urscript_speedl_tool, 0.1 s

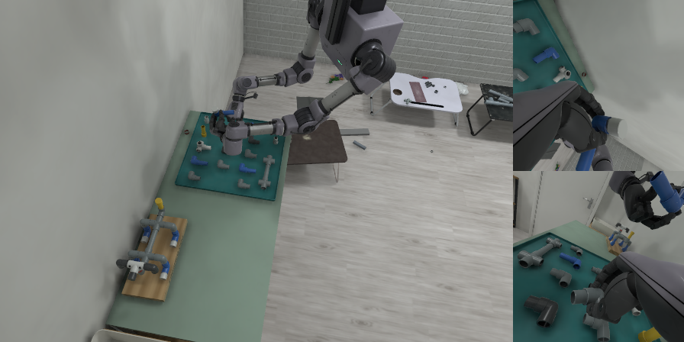R -52 1323 1193, 6 96 -27, -34 -23 -91, 27, tips 15 23 125, 22 63 125, 5 67 125, -12 42 57, -28 39 52. L -143 1116 1090, -3 -21 98, 59 -80 -16, 26, tips 11 -27 123, 22 -67 126, 5 -71 127, -12 -43 55, -28 -41 50. Base. Camera 1428, 2 82 57, 100 -3 0

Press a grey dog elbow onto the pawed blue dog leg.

speedl(in_tool([0.112, 0.177, -0.020, -0.69, 0.16, -0.94]), a=5) # right
rq_move(223) # right
set_thumb([0.000, 0.000, 0.000]) # right
set_index([0.000, 0.000, 0.000]) # right
set_middle([0.000, 0.000, 0.000]) # right
set_ring([-0.002, 0.011, -0.007]) # right
set_little([0.000, 0.000, 0.000]) # right
speedl(in_tool([0.059, 0.062, 0.030, -0.42, 0.47, 0.11]), a=5) # left
rq_move(226) # left
set_thumb([0.000, 0.000, 0.000]) # left
set_index([0.000, 0.000, 0.000]) # left
set_middle([0.000, 0.000, 0.000]) # left
set_ring([0.000, 0.000, 0.000]) # left
set_little([0.000, 0.000, 0.000]) # left
set_base([0.000, 0.000, 0.00])
